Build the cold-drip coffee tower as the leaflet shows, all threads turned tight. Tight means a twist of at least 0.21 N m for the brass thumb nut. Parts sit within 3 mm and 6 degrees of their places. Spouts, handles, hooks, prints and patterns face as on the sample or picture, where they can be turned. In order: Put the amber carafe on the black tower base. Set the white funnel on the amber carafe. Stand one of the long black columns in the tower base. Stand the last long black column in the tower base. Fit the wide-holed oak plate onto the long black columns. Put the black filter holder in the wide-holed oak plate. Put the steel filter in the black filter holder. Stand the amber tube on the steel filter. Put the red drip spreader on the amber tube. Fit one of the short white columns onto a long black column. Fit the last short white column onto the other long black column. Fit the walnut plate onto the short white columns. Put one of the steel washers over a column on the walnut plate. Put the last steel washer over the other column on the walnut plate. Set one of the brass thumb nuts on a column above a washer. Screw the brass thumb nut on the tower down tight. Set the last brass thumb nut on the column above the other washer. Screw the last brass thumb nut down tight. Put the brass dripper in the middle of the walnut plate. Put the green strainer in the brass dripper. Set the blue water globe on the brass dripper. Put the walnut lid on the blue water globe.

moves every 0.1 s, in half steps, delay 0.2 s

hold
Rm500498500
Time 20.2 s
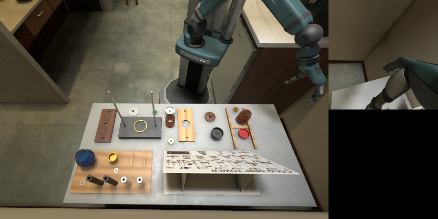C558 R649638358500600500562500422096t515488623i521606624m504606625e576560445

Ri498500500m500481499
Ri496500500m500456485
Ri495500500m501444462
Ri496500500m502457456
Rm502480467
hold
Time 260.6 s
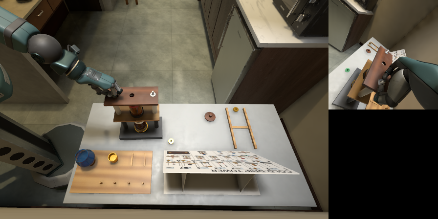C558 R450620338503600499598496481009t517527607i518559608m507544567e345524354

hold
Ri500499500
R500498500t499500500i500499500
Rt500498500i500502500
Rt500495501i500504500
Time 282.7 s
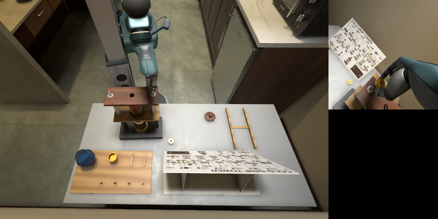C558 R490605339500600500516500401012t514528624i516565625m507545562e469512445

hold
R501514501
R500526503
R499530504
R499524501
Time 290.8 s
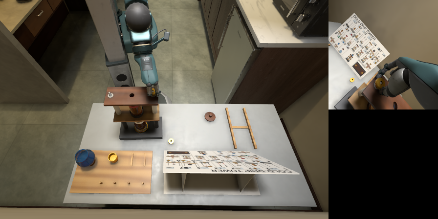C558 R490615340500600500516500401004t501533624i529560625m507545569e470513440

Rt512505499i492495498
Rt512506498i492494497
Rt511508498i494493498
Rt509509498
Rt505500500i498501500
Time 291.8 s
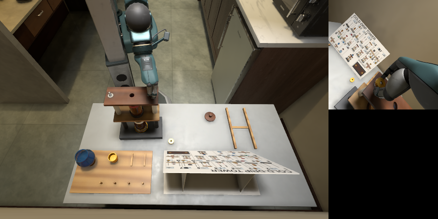C558 R490615340500600500516500401017t517525624i515568625m507545569e470513440

Rt485508500i514493500
Rt493509500i506492500
Rt502509500i499491499
Rt507509499i495491498
Rt508506500i495493499
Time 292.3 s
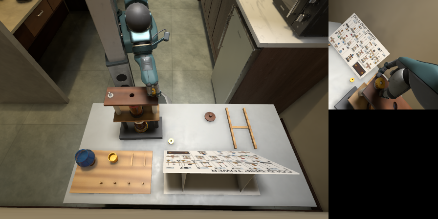C558 R490615340500600500516500401008t498530624i532563625m507545569e470513440

hold
Rt508504499i495495498
Rt509504499i493495498
Rt511504499i492496498
Rt512504499i492496498
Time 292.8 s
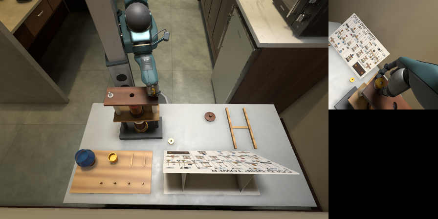C558 R490615340500600500516500401004t501533624i529560625m507545569e470513440

Rt513506498i493495497
Rt512507498i494493498
Rt510509498i496492498
Rt506501500i497500500
Rt503498499i498502499
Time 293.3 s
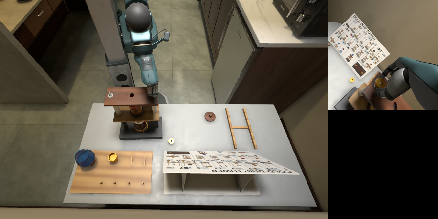C558 R490615340500600500516500401013t512527624i518566625m507545569e470513440

Rt502496499i499504499
Rt498497499i502503499
Rt491499500i509501500
Rt484504500i514496500
Rt483508500i515492500
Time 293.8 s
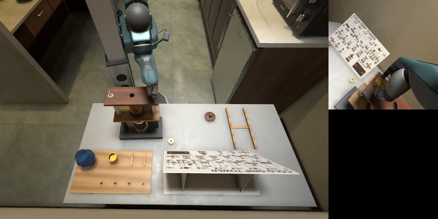C558 R490615340500600500516500401018t517524623i515569625m507545569e470513440

Rt490509500i509492500
Rt499509500i502492500
Rt505509500i496491499
Rt507509499i494491498
Rt507505500i495494498
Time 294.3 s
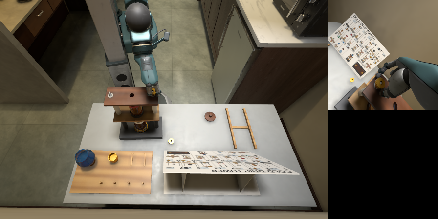C558 R490615340500600500516500401006t499532624i532561625m507545569e470513440

Rt508505499i495495498
Rt509504499i495495498
Rt510504499i493496498
Rt511504498i492495497
Rt512505498i492495497
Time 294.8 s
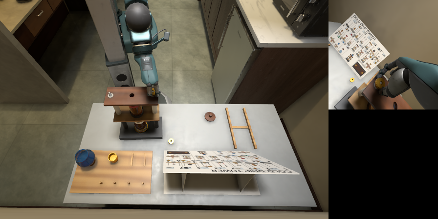C558 R490615340500600500516500401006t502532624i528561625m507545569e470513440

Rt512507498i493494498
Rt511508498i495493498
hold
Rt505499500i498501500
Rt503496500i499504500
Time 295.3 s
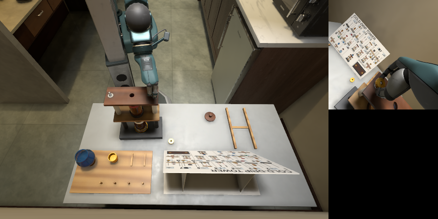C558 R490615340500600500516500401013t513527624i517566625m507545569e470513440

Rt500496500
Rt493498499i505502499
Rt486502500i512498500
R500502500t483507500i516494500
Rt487509500i512492500
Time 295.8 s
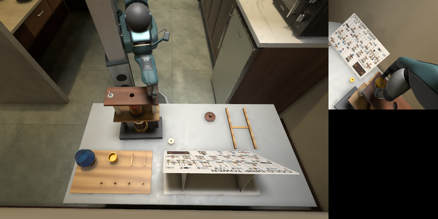C558 R490615340500600500516500401019t516523624i516570625m507545569e470513440

Rt495509499i505491499
Rt503509499i498491498
Rt507509499i495491498
Rt508506500
Rt507505500i495494499
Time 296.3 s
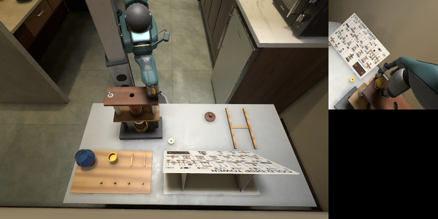C558 R490615340500600500516500401004t500533624i531560625m507545569e470513440

Rt508504499i494495498
Rt509504499i493496498
Rt511504499i493496498
Rt512505498i492495497
Rt512506498i492494498
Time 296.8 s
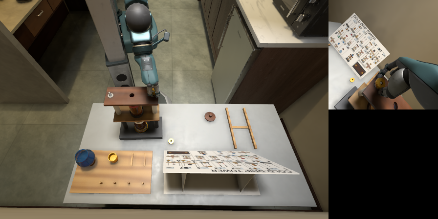C558 R490615340500600500516500401008t503530624i526562625m507545569e470513440

Rt511507498
Rt510509498i497492498
Rt506501500i498500500
Rt503497500i498503500
Rt502496499i499504499
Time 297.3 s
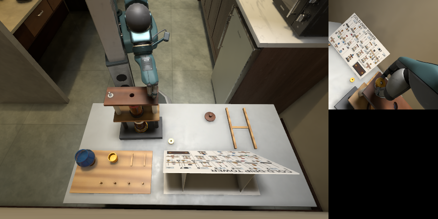C558 R490615340500600500516500401013t515527624i516566625m507545569e470513440

Rt497497499i503503499
Rt489500500i510500500
Rt483505500i515495500
Rt484508500i515492500
Rt492509500i508492500
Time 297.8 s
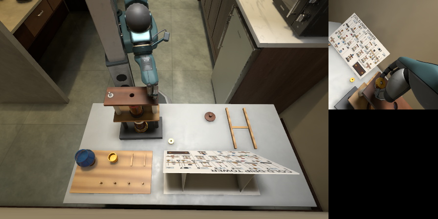C558 R490615340500600500516500401017t508524624i524568625m507545569e470513440

Rt500509500i500492499
Rt506510499i495491498
Rt507507500i494493498
Rt507505499
Rt508504499i495495498
